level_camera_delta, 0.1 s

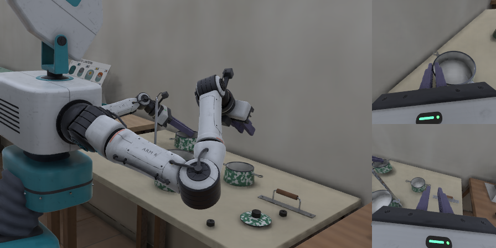R 203 331 1249, 50 57 65, 79 0 -61, 25. L 48 510 1818, 84 53 13, 8 11 -99, 9. Base. Camera 588, 1 25 97, 100 -6 0

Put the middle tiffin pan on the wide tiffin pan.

R500500500 L500467500500500500492 B500500500
